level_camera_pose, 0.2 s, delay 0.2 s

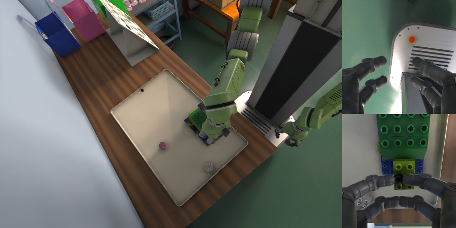R 59 681 226, 0 100 0, 80 0 60, 10, tips 19 -13 130, 18 13 130, -18 6 129, -18 -6 129. L 436 957 282, 0 100 0, -71 0 70, 40, tips 18 28 146, 18 -28 146, -18 -28 146, -18 28 146. Base. Camera 1516, -15 89 43, 99 17 0
R515670307500600500580500560010t500500500i500500500m500500500r500500500 L609739321500600500429500570040t500500500i500500500m500500500r500500500 B500500500

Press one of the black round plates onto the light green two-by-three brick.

R515669307500600500580500560012t500498500i500501500m500502500r500498500 L609739320500600500429500570040i500499500m500499500r500501500
